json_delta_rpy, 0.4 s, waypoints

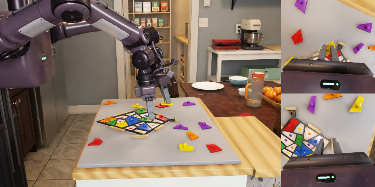R 538 -134 94, 11 1 -99, 4 -100 0, 27. L 619 55 89, 30 8 -95, 28 -96 0, 13. Base. Camera 497 -1047 443, 1 96 -28, 100 -1 -2

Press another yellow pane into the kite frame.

{"right": {"position": {"x": 101.9, "y": -81.6, "z": 0.0}, "rotation": {"roll": 0.2, "pitch": -6.5, "yaw": 19.3}}, "left": {"position": {"x": -94.6, "y": 9.3, "z": -4.6}, "rotation": {"roll": 0.4, "pitch": 0.1, "yaw": 42.8}, "grip": 0.00}, "base": {"forward": -0.1, "left": -0.1, "turn_left": 0.0}}
